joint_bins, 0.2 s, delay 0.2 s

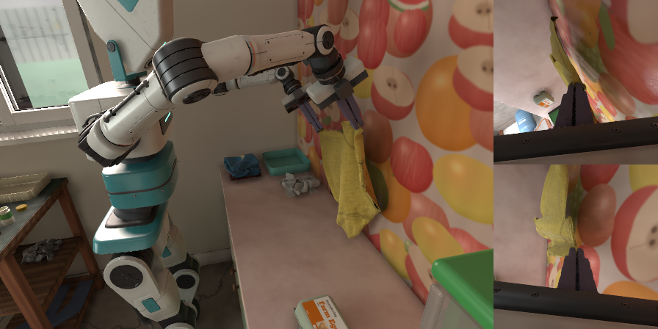R joints 127 33 -120 75 -65 56 -58, 667 -181 456, 53 25 -81, 84 -1 55, 3. L joints 89 36 -81 69 115 -57 -76, 658 93 355, 32 -68 -66, 89 -1 45, 2. Torso joints 388. Base. Camera 324 -884 701, 6 90 -43, 99 -10 -8

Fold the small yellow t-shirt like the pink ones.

131 135 127 142 128 130 135 1 124 136 127 143 125 132 135 0 128 128 128 128
